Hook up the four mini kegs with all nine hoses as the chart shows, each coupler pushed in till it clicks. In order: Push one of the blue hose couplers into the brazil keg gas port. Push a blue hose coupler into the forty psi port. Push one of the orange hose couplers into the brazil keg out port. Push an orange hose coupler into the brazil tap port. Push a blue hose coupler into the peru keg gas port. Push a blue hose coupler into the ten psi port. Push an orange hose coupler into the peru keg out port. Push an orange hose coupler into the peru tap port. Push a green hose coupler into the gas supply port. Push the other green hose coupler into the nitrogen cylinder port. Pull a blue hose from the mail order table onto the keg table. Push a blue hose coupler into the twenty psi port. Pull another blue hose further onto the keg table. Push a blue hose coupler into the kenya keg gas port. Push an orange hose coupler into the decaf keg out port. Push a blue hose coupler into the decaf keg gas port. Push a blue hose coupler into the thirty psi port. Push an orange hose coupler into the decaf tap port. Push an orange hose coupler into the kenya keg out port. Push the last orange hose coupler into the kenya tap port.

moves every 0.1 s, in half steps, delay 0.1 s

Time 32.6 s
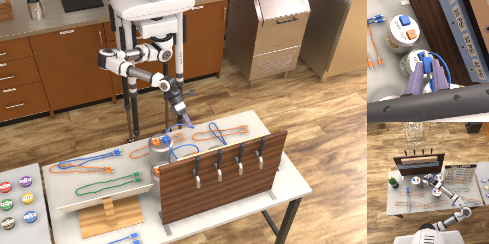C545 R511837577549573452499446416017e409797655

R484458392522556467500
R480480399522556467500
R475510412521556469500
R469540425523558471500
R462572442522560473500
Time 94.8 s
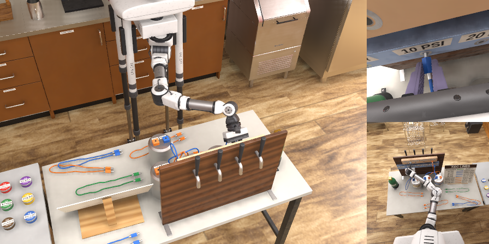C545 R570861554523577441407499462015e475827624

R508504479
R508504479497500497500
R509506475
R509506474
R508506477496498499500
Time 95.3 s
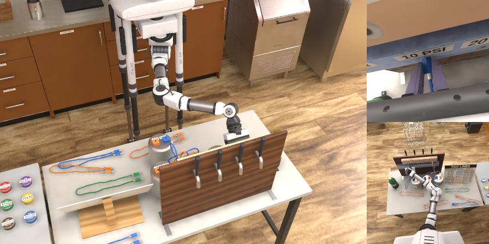C545 R571862552523577440407499463015e477827624

R508506477494498498500
hold
R508506479
R504504485497500497500
R503502490501500498500
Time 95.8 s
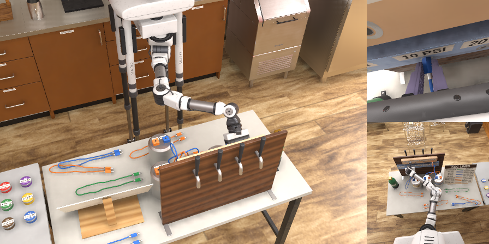C545 R571862552523577440407499462015e477827624

R501502496
R500500500502500501500
hold
hold
R500500500500500500521
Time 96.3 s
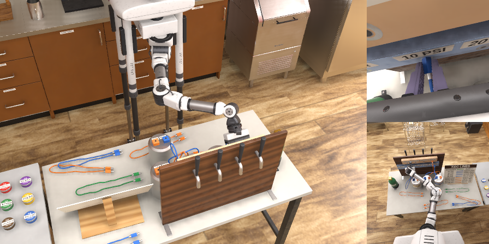C545 R571861552523577441407499462015e476826624

hold
hold
hold
hold
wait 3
R492466521500500500506
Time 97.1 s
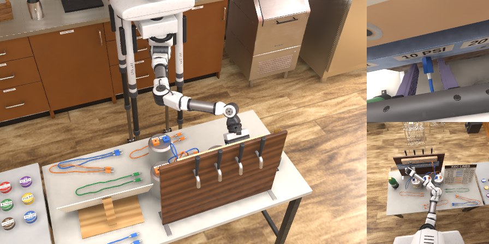C545 R571861552523577441407499462036e476826624

R482430543
R475400561496496501500
R470392571493490504500
R468392576480474511500
R466396578468458518500
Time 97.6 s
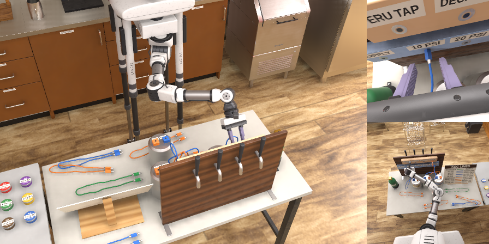C545 R567844563524576439409497460042e468818624

R465406580460450524500
R468416586460448531500
R471438604470450539500
R474458624483452547500
R478484637498456551500
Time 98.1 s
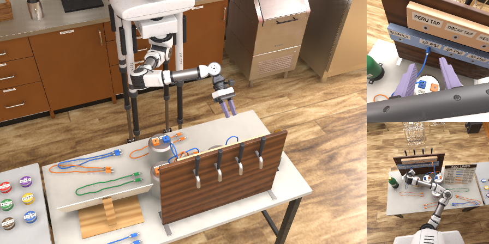C545 R557820589535563431441458431042e448800630

R483502645510460553500
R486518648520462553500
R486530648529464554500
R483546645531464554500
R475562636531464554500
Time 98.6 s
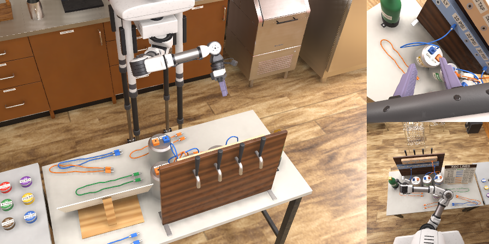C545 R553822622524582449485451414042e452789633

R461582618529464554500
R450598596524466554500e546518486
R441612569515470550500e538530484
R436618544508474546500e529532485
R430622522503478542500e520536487
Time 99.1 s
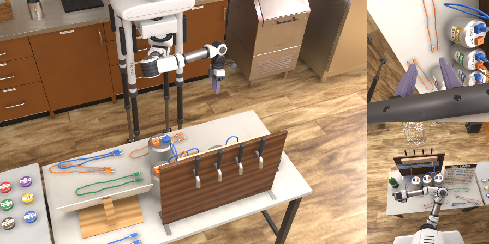C545 R541847650491595471534475409042e465792630

R430622505499480539500
R431622493496482536500
R431620485492484535500
R434620477493486533500e535514495
R440618469495488534500e543516495
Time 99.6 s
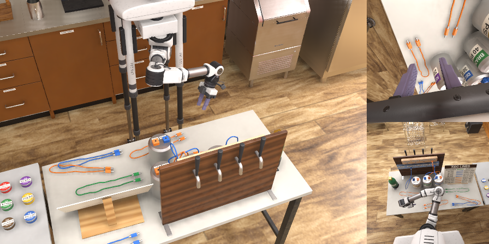C545 R525875650466588466553487416042e469800627

R454610448496488530500
R473604426497490526500
R496582401497492518500
R520560385497496512500
R538540378
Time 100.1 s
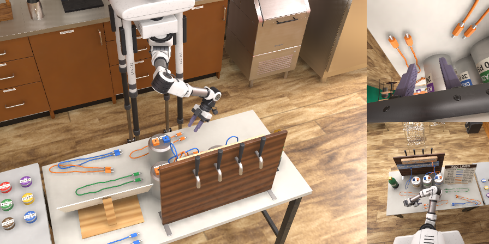C545 R515904631449575458563500422042e478810625

R545530382e507536496
R540520399501498498500e503532497
R530514423e511526499
R520506458
R511500484
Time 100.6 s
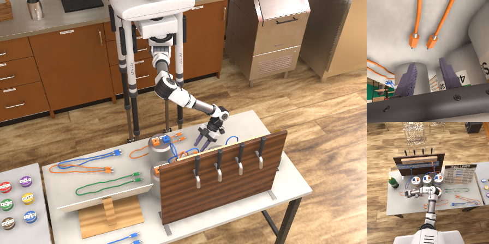C545 R524911606447574458563501422042e481817625

hold
hold
R485498487505510483494
R473496476510522465500
R477498479515530452500
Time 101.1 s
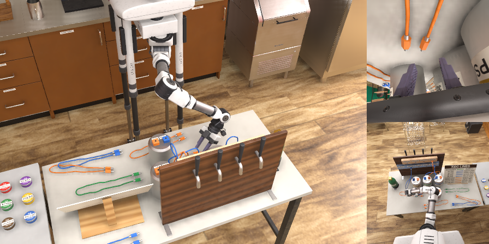C545 R523911604452579462560497420041e473815624

R491502493519534447500
R503506503523536446500
R509506507526536451500
R509504507527530462500
R509500507522522473500
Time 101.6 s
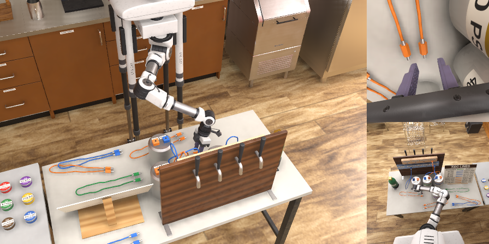C545 R522912603484598489530494405036e449821627

R505500504513512485500
hold
hold
hold
R499524502501500498500
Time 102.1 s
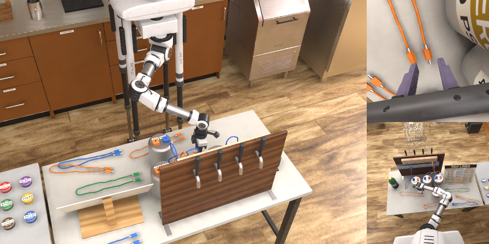C545 R523912604493600498522499402036e445823628

R499548502
R499556502
R502548501501500498500
R500544500
R498538499
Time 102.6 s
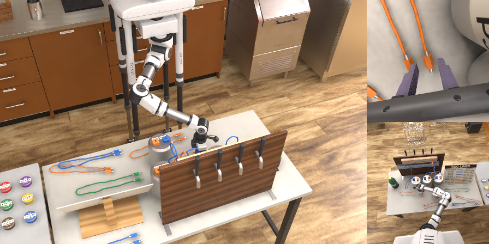C545 R523922604494600498522500402036e446829627

R499524502
hold
hold
hold
hold
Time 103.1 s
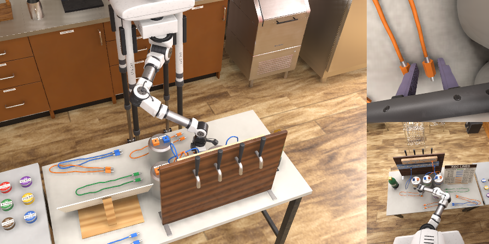C545 R523927604495600498522500402036e447832627

R500500500500500500464
hold
hold
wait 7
R501500498500500500523
hold
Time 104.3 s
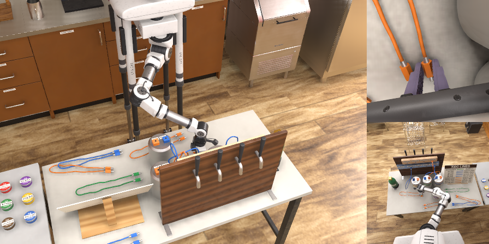C545 R523927604495600498522500402017e447832627

R500500500
hold
hold
hold
hold
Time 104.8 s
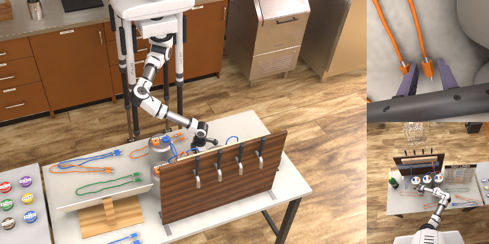C545 R523927604495600498522500402041e447832627

hold
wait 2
R500492500490488514500
R500484500481476530500
R504478501476470543500e580464483
R502478499475468547500e595466485
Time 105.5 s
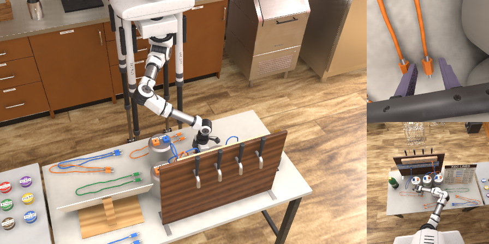C545 R523924604478597486535495407040e457826625

R502476499476468549500e600472490
R502474499478470550500
R504476501483476545500
R501482502488482536500
R500488500494490521500
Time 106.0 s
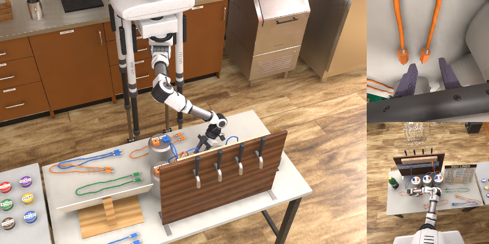C545 R523919604451579463557498418040e476822624

R500494500
hold
hold
R496516499498502501500
R490532497
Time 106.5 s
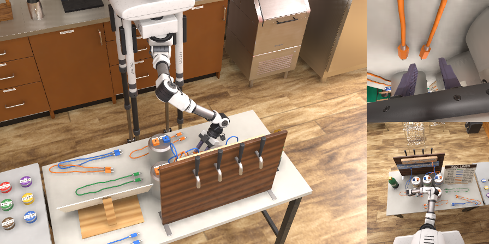C545 R523919604447575460559500420040e482822624

R491538495
R493532496499500502500
R497518497
R498508499
hold
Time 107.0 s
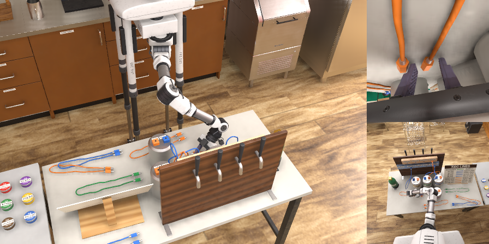C545 R522925603445574460559500419040e483826625

hold
R500500500500500500460
hold
hold
hold
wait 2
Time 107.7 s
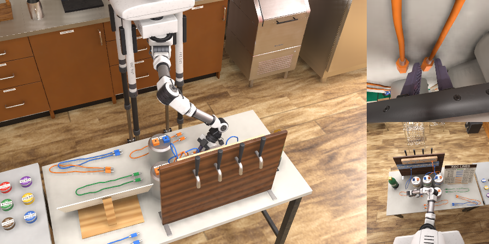C545 R522925603445574460559500419018e483826625

hold
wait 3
R502462501501500496500
R506420502498502491500
R515388506495506474500
R523380513492512454500
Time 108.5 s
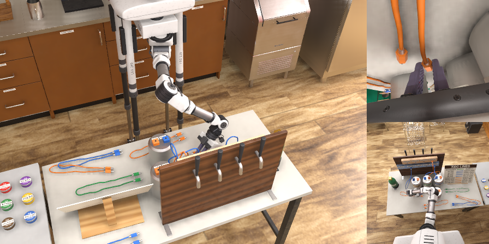C545 R522918603448575460559498419017e480820624

R533374517491516442500e393422512
R536374518493518436500
R537378515493520434500
R535382508493524434500
R531392500493530436500
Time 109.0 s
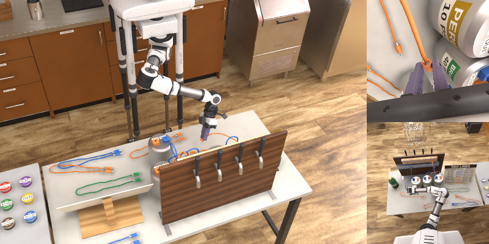C545 R531883607488590458534464413017e450800630

R527404493494536440500
R520418481493542444500
R514434473492546448500
R508450463491550452500
R504464455492554454500
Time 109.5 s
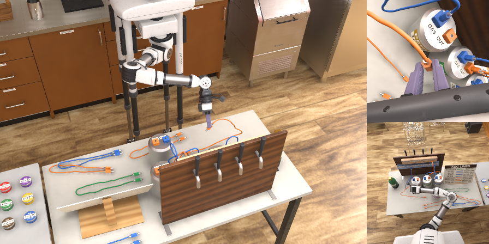C545 R536861604517585450480453414017e437800634

R504474449492554454500
R503480445492552454500
R507486438494552453500
R511496430499550452500
R518510422503544453500
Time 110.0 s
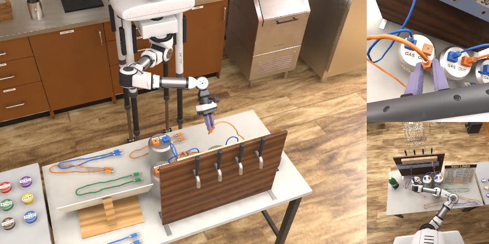C545 R538855589522573436427469439017e435811632

R522522421504538455500
R518534434504530464500
R515544454503520474500
R508550477502510486500
R502552492
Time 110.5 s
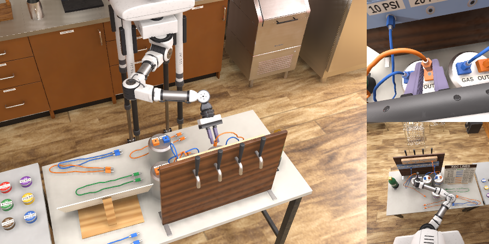C545 R542863573526568431408497462017e438826630

R500534500
hold
hold
hold
hold
hold
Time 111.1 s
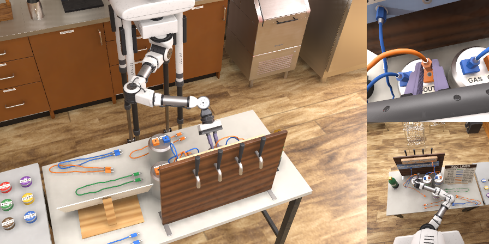C545 R542869572526568431407498462017e438829630

R499498498
hold
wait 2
R502502507
R503506513501500498500
R503506513
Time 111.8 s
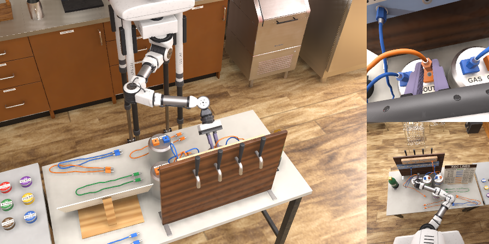C545 R543869573527568431407498462017e438829630

R501506511
R500508506
R499512502
R500512500
R500510500
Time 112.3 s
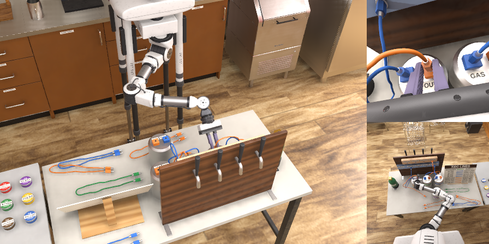C545 R543871575527568431407499462017e438831630

R500508500
R500508500
R500508500
R500508500
R500508500
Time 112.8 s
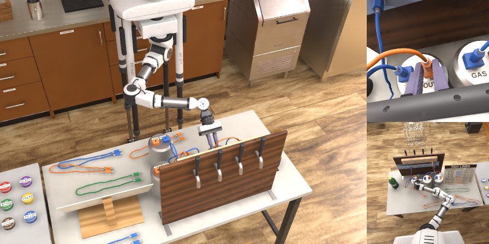C545 R543873575527567431407499462017e438832630

hold
hold
R501510498504500501500
R501516496506500502500
R501524496506500502500
R501524498
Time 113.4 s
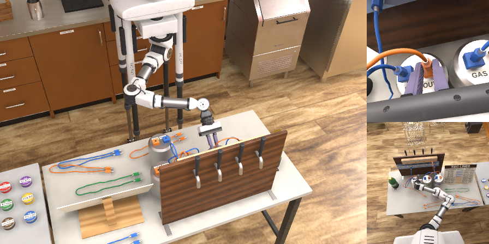C545 R543874575527568432407499462017e438832630

R501528496504500501500
R501532496
R502532494
hold
hold
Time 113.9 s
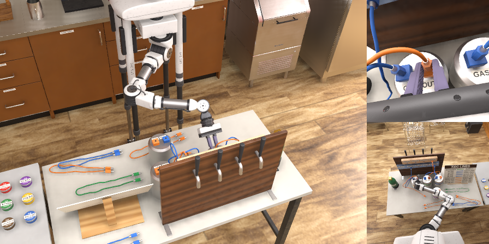C545 R543876575527568432407499462017e438834631

R501524496
R501518496
R501510498502500501500
R500506500500500500500
R500500500
R500500500500500500500
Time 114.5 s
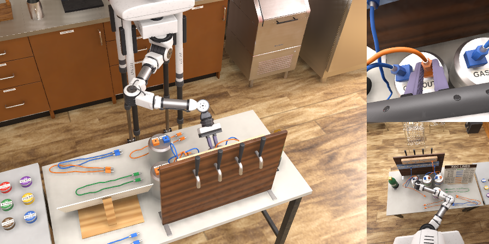C545 R543876575527568432407499462017e438834631

hold
hold
hold
hold
hold
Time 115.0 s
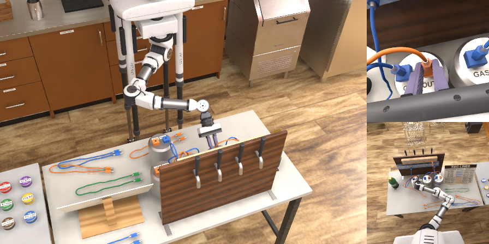C545 R543876575527568432407499462017e438834631

R500500500500500500518
hold
hold
hold
hold
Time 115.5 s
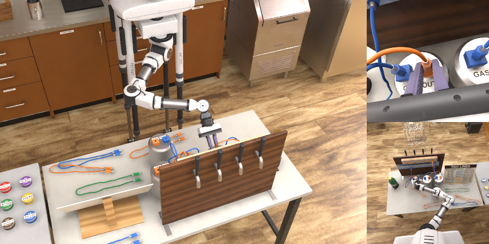C545 R543876575527568432407499462027e438834631

hold
hold
hold
R489472526
R477452552503496505500
R462480570513484520500
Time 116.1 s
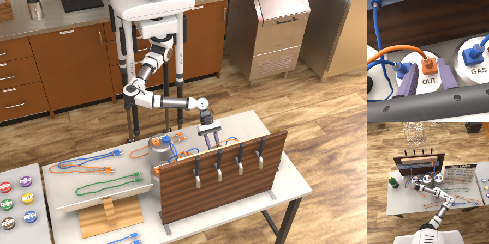C545 R541871580527568432408499461035e435831632

R453532572526470534500
R449568565534460543500
R450578559538458544500
R447570556540458544500
R445556557542458543500
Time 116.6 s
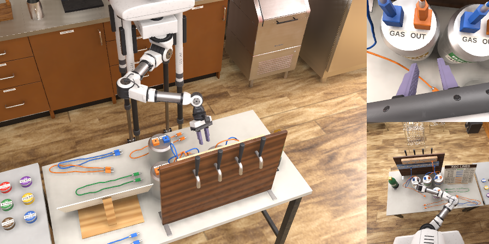C545 R528884596516591462429485432035e430823634

R443548555540458542500
R443552555541456540500
R445570547537454537500
R450586538532454534500
R459584528525458528500
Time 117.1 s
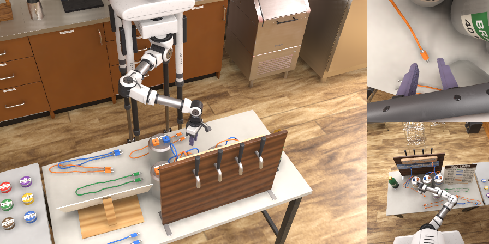C545 R514901609491599496466493406035e434822632

R468568518519468520500
R483540510511482511500
hold
R500500500
hold
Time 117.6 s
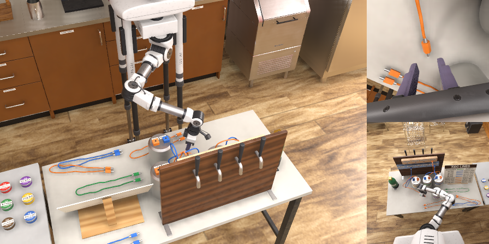C545 R509910612481598504482500402035e437826630

R500502500499498502504
R504518499501492513500
R507534498501484525500
R509544498503480534500
R507546498504480532500
R504548499502486521500
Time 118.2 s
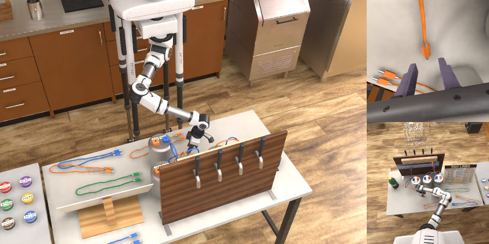C545 R510916611466594502491499400039e448827627

R500548500
R500530500499498502500
R500512500
R500500500500500500500
hold
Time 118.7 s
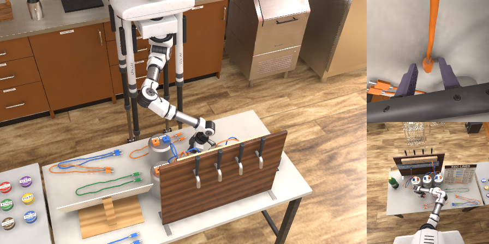C545 R511925611457590501498500400039e457832625

R500500500500500500461
hold
hold
hold
hold
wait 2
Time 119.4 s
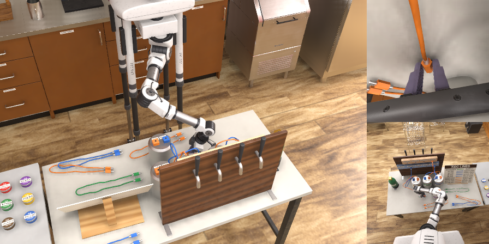C545 R511925611457590501498500400018e457832625

hold
hold
hold
hold
R506464510
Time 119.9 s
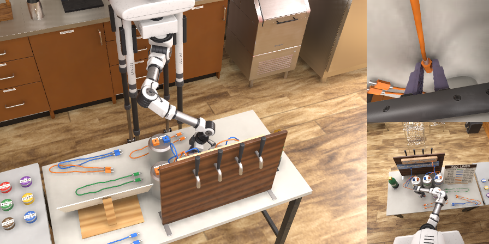C545 R511925611457590501498500400018e457832625

R514424518501496498500
R525394522504484493500
R534384518507470490500e487442503
R544378514508460486500
R546376513509454484500
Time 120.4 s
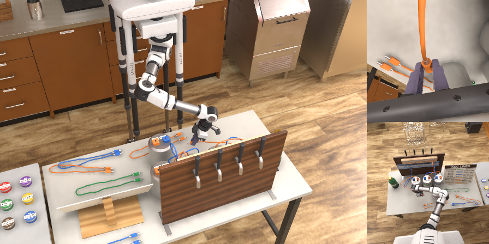C545 R518899615464593496517503401018e454818626

R547376511508452486500
R549376510506452487500
R549378510504452487500
R549376510504452487500
R548376505501450488500e504458509
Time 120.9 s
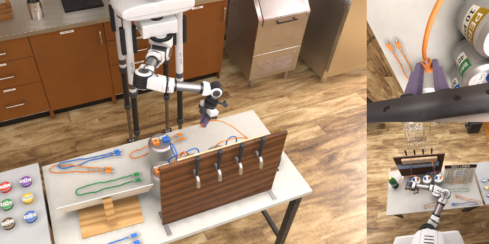C545 R530867618480597489557502418018e453802628

R552378500497448487500
R556380493495446488500
R558380485493444490500
R564386470488442490500
R569396453482440491500
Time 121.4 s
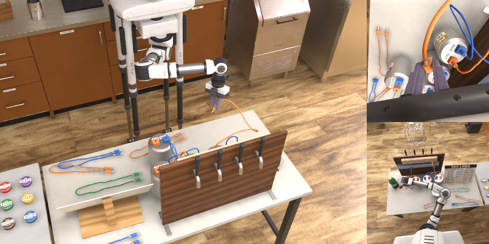C545 R545836615498597478589492456018e457792631

R573414431477440494500
R573434410474444495500
R570462391472450496500
R567486379471456498500
R563508376468460502500
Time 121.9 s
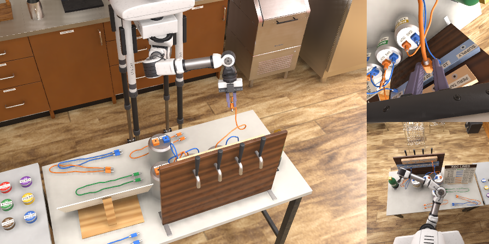C545 R564821591516591461599485504018e468791630

R560522382467460505500
R547548407470462512500
R531570434475466516500
R519572453482476514500
R516558459489488509500
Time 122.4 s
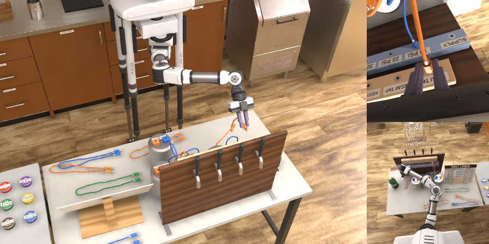C545 R574831571522583448594498535018e476796628

R516540459496496507500
R516528459
R510514472
hold
hold
